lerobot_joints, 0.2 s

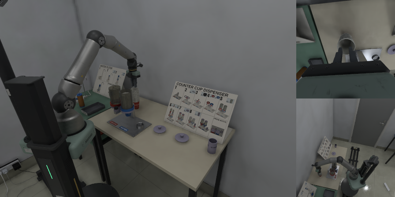R joints 30 37 10 87 -7 57 12, 572 -227 206, 0 0 -100, -50 -87 0, 21. Torso joints 525. Base. Camera -653 -601 700, 88 19 -44, 19 -98 -5
{"j1.pos": 29.7, "j2.pos": 37.1, "j3.pos": 9.6, "j4.pos": 86.9, "j5.pos": -7.0, "j6.pos": 56.5, "j7.pos": 11.9, "grip.pos": 19, "t1.pos": 524.9, "forward.pos": 0.0, "left.pos": 0.0, "turn_left.pos": 0.0}

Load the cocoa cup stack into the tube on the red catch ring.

{"j1.pos": 29.7, "j2.pos": 38.1, "j3.pos": 9.3, "j4.pos": 88.2, "j5.pos": -7.1, "j6.pos": 54.3, "j7.pos": 11.9, "grip.pos": 19, "t1.pos": 524.9, "forward.pos": -0.1, "left.pos": -0.1, "turn_left.pos": 0.0}
